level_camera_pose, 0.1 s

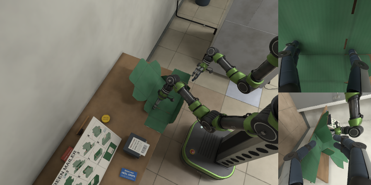R 398 1175 768, -66 14 -73, -13 -99 -7, 45, tips 0 -31 145, 12 30 146, -12 31 146. L 138 1226 603, -10 99 10, -60 2 -80, 126, tips 0 75 145, 12 -74 146, -12 -74 147. Base. Camera 2043, -1 88 48, 100 1 0
R600794442434514427487401493045t500500500i500500500m500500500 L534806401490599510440502420126t500500500i500500500m500500500 B500500500

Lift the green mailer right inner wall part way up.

R607811443420504440497400497046t500499501i500502501m500501501 L535809401490599510439502420117t500486505i500522505
